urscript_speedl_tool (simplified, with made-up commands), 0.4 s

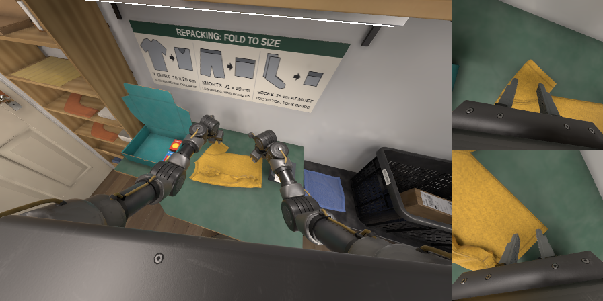R 172 712 458, 0 98 19, 68 -14 72, 34. L -65 701 568, 6 95 29, 98 0 -20, 40. Base. Head 6 54. Camera 768, 0 81 58, 100 0 0

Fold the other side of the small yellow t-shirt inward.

right: speedl(in_tool([0.008, 0.020, 0.006, 0.05, -0.03, -0.53]), a=5)
right: rq_move(184)
left: speedl(in_tool([0.017, 0.000, 0.020, 0.00, 0.08, 0.01]), a=5)
left: rq_move(163)
set_base([0.000, 0.000, 0.000])
set_head([0.00, 0.00])
